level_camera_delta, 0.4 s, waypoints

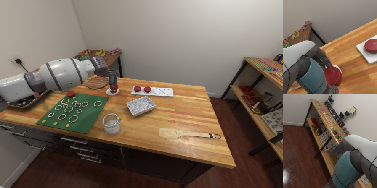R 644 217 146, 0 100 0, 85 0 53, 119, tips 21 -14 152, 30 130 154, 6 130 155. L -217 510 682, 0 100 -1, -1 -1 -100, 50, tips 21 -22 153, 30 -94 155, 6 -91 154. Base. Head 12 41. Camera 1524, 0 66 75, 100 0 0

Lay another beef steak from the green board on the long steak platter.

R500500500500500500500t500500500 L648504527501513500485t500495500i500504499m500502499 B500500500
